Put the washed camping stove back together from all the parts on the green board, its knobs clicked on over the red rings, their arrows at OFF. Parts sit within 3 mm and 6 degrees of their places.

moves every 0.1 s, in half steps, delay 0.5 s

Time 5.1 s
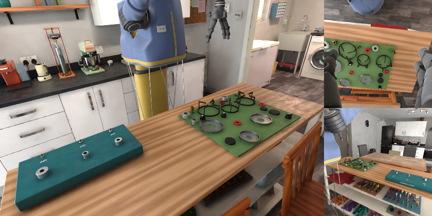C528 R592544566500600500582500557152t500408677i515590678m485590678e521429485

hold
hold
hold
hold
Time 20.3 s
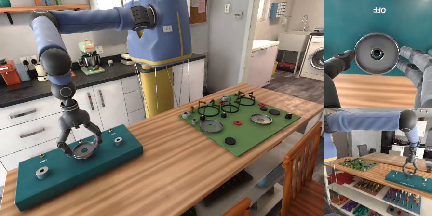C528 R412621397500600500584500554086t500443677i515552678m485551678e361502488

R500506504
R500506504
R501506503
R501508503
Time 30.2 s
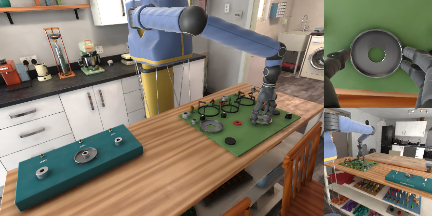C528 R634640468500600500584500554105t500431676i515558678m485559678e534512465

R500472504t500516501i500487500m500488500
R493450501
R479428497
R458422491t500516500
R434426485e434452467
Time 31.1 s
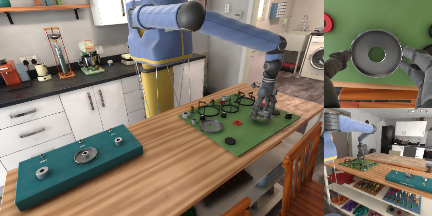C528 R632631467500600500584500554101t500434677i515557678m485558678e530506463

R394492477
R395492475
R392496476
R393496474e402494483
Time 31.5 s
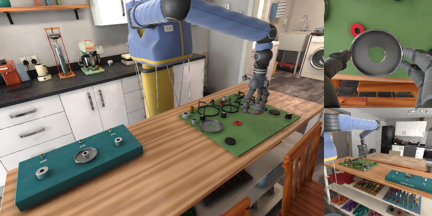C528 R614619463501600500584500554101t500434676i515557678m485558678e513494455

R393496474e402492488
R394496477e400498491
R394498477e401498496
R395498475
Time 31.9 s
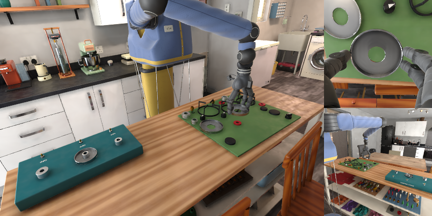C528 R592617457501600500584500555101t500434676i515557678m485558678e492489450

R395496475
R395496475
R395496475
R395498475
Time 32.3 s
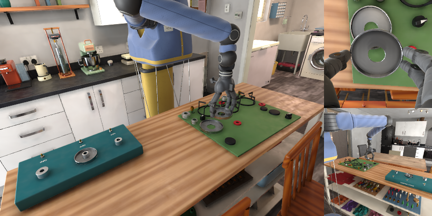C528 R569617451501600500584500555101t500434676i515557678m485558678e469487447

R394498477
R395496475
R395494475
R395496475
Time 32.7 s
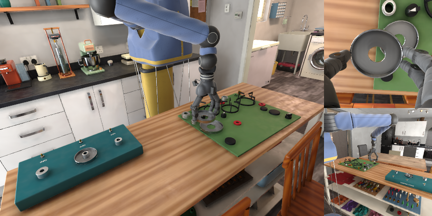C528 R546617445501600500584500555101t500434676i515557678m485558678e446487447

R395496475e407508534
R395498475e412506536
R396496476e413510539
R396496476e414516542
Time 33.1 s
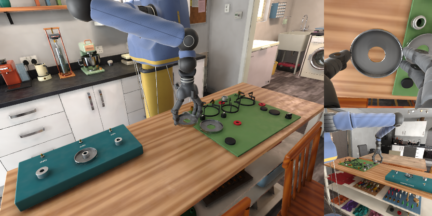C528 R523617439500600500584500555101t500434676i515557678m485558678e424489452

R394498477e417514545
R392498476e421514547
R395496475
R396498476
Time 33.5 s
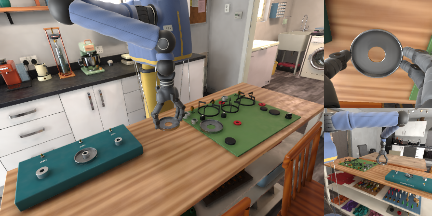C528 R500617433500600500584500555101t500434676i515557678m485558678e403491459

R396502476
R396504476
R408508479
R425512485e469512528
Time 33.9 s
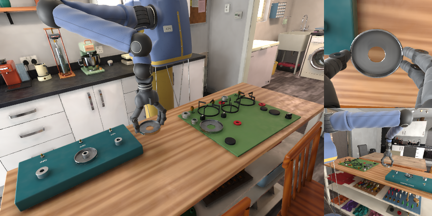C528 R474617426500600500584500555101t500434676i515557678m485558678e380495472

R451516491
R479518497
R497514501
hold
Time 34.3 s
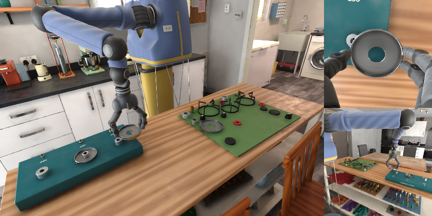C528 R455618421500600500584500555101t500434676i515557678m485558678e370499480

hold
hold
hold
hold
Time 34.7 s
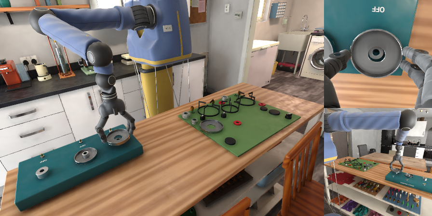C528 R443622418500600500584500555101t500434676i515557678m485558678e365501484

R499498502
R496500503
R498502504
R500504504
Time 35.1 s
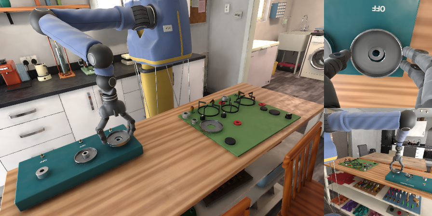C528 R443623418500600500584500554101t500434676i515557678m485558678e365501484

R501506503
R501508503
R501508503
R501508503
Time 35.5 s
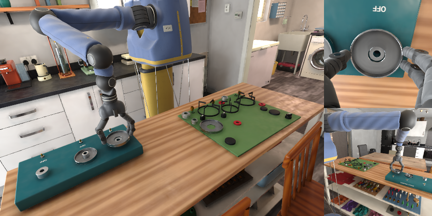C528 R443623418500600500584500554101t500434676i515557678m485558678e365501484

R501506503
R501506503
R500508504
R500508504
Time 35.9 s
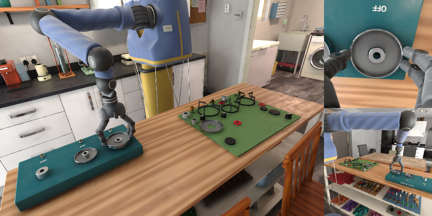C528 R443626418500600500584501554101t500434676i515557678m485558678e365502483

R501506503
R501496503
hold
R501496503
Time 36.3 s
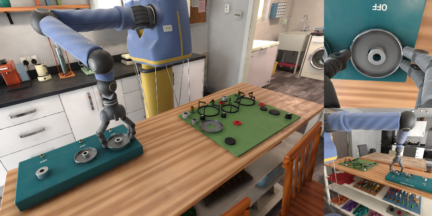C528 R443628418500600500584500554101t500434676i515557678m485558678e366502483

hold
hold
hold
Rt500512501i500491500m500491500
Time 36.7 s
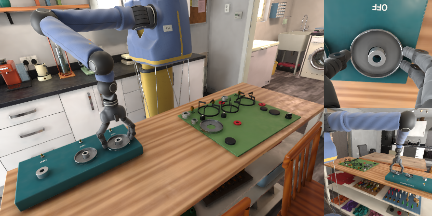C528 R443629418500600499584501554101t500434676i515557678m485558678e366502483

R501494503t500504500i500497500m500497500
Rt500499500i500501500m500501500
R501490503t500498500i500502500m500502500
R503476504t500497500i500503500m500503500
R508462506t500496500i500504500m500504500
R531454514t500491500i500513500m500513500
R561452522t500490500i500516500m500516500
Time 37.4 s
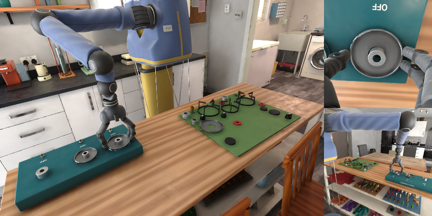C528 R443629418500600499584501554103t500433676i515558678m485558678e366502483

R586462529t500494500
R598474535e553476456
R604484537e560478453
R604486537e564480453
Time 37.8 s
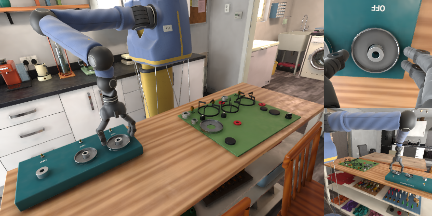C528 R444624418500600499584500554110t500429676i515562678m485562678e365502484

R603492539e566486453
R603494539e572486454
R604496537t500501500e578488455
R606496538e578490457
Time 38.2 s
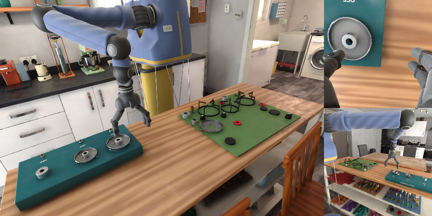C528 R462617424499600499584501554132t500422676i515576678m485576678e372498477

R606496538e581492458
R606496538e585492460
R606496538e590494463
R604496537e589496466
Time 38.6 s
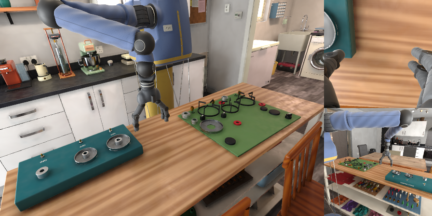C528 R485616432499600499584501554133t500421676i515576678m485576678e387494467

R603498539e591496470
R603498539e592502472
R606500538e598504475
R604506537e596506479
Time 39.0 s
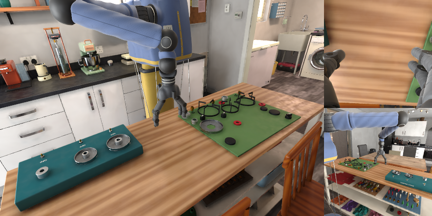C528 R507616440499600499584501554132t500422676i515576678m485577678e406491457

R604516537e599516482
R600524536e597522486
R590540533e597526490
R580552528
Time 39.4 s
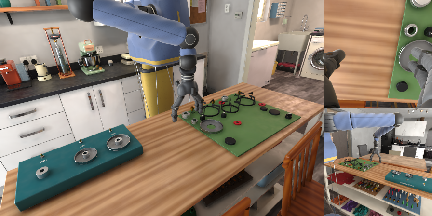C528 R529616448499600500584501554132t500422676i515576678m485577678e427489450

R554560521
R527556513
R508542506
R500524504
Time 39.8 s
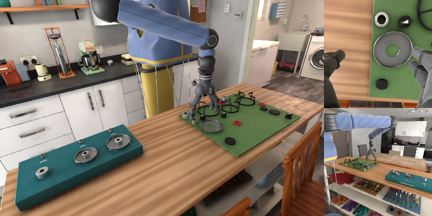C528 R551621455499600500584500554132t500422676i515576678m485577678e450491446

R498510504
hold
hold
hold
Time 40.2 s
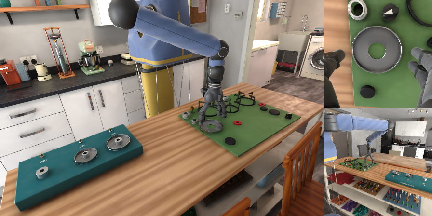C528 R561633458499600500584501554132t500422676i515576678m485577678e465499445

hold
R499498502
hold
R499498502
hold
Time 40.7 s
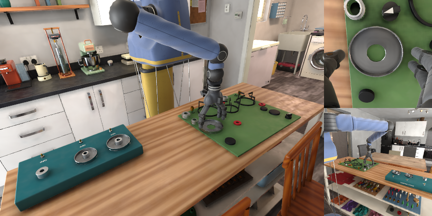C528 R561636459500600500584500554132t500422676i515576678m485577678e466502445

hold
R501496503
R500498500
R501502498
R502506496
R501508498
R500508500
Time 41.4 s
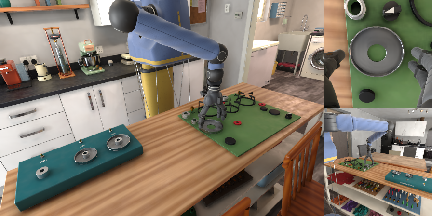C528 R561636458500600500584500554132t500422676i515576678m485577678e465502445

R501508503
R500508504
R500510504e504504500
R501510503
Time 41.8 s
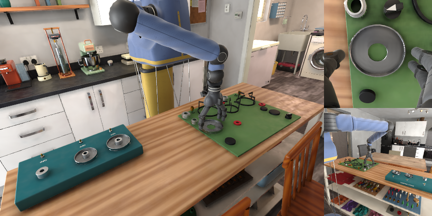C528 R561637457500600500584500554132t500422676i515576678m485577678e465502445

R501508503
R501508503
R501496503
hold
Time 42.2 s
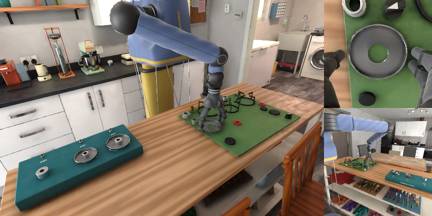C528 R561640457500600500584500554132t500422676i515576678m485577678e466504445

hold
R501498503
hold
hold
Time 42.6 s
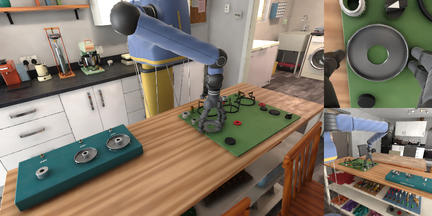C528 R561641457501600500584499555132t500422676i515576678m485576678e466504445

R499496502t500505500i500495500m500495500
R501494503
Ri500495500m500495500
Rt500503500i500495500m500495500
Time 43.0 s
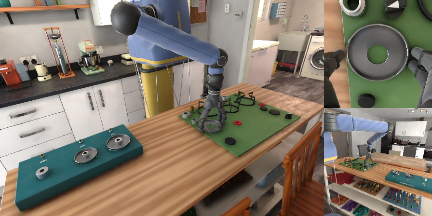C528 R561641457500600500584500554132t500422676i515576678m485577678e466504445

Rt500497500i500494500m500495500
Ri500499500m500495500
Rt500502501i500498501m500498501
Rt500509502i500495501m500495501
Rt500514502i500491501m500492501
Rt500513502i500490501m500490501
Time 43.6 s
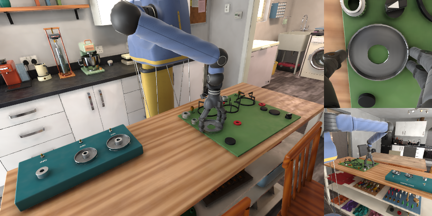C528 R561641457500600500584500554122t500427676i515571678m485571678e466504445

Rt500514501i500489501m500489501
hold
hold
R500498504
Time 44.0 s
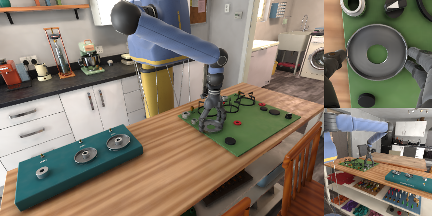C528 R561641457500600500584500554120t500426677i515568678m485568678e467504445

R500498504
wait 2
R501480503
R499460502
R488436497
R469420490e457454502
R445420477e434452505
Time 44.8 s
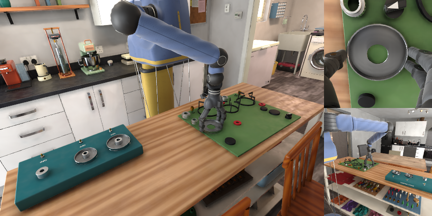C528 R561641457500600500584500554118t500427677i515568678m485568678e467504445

R422434468e413462508
R408454461e400476511
R402466459e397488514
R400478458e399492517
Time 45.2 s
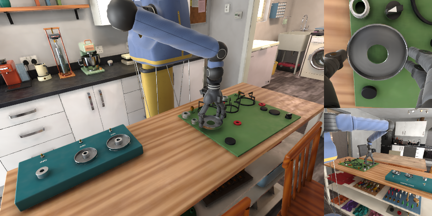C528 R559631456500600500584500554118t500427677i515568678m485568678e464500445

R400486458e405500520
R401490456e406504522
R399496457e404506526
R397498456e410508528
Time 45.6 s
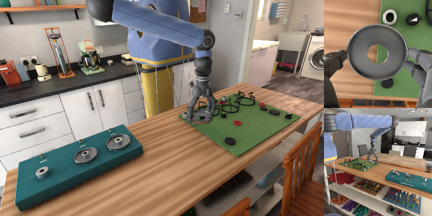C528 R542619449501600500584500555118t500427677i515568678m485568678e445491447

R397496456e418508530
R399496457e421508532
R399496457e425512533
R399494457e426510536
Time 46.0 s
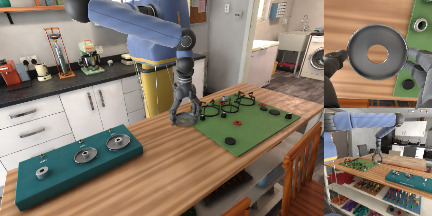C528 R521617439500600500584500555118t500427677i515568678m485568678e424490451

R399496457e430510536
R399496457
R399496457
R398498459
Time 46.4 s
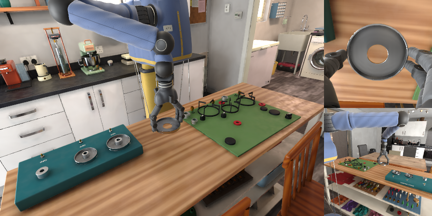C528 R499617429500600500584500555118t500427677i515568678m485568678e404491458

R399496457e449512534
R399496457e457506531
R399496457
R399496457499500502500
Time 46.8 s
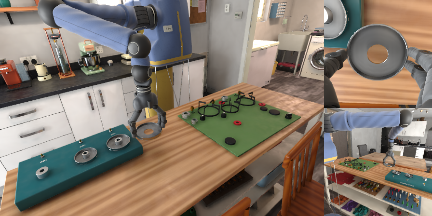C528 R476617419500600500584500555118t500427677i515568678m485568678e388493466

R399496457
R400496458
R399494457e482504516
R399494455e489500510
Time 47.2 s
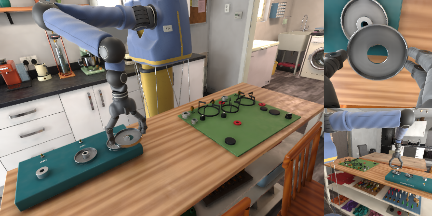C528 R454617409501600500584500555118t500427677i515568678m485568678e377496474

R399494455
R399496457
R399496457
R399496457
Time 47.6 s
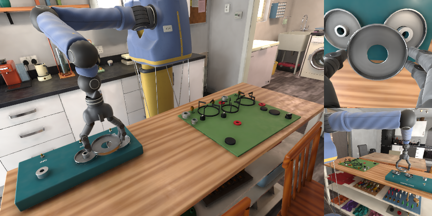C528 R432617399500600500584499555118t500427677i515568678m485568678e369499480

R399498457e515496487
R400500458
R405500458
R419508466
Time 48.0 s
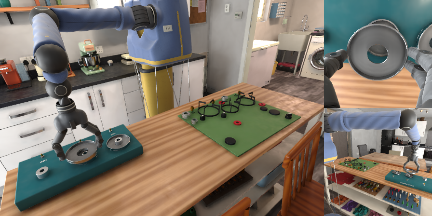C528 R410617389501600500584499555118t500427677i515568678m485568678e365500483

R439514474e528518473
R467516487
R489516499
R501508503
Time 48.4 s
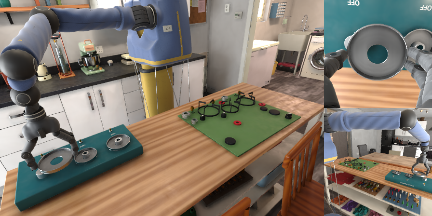C528 R388618379501600501584499555118t500427677i515568678m485568678e366500482

hold
hold
hold
hold
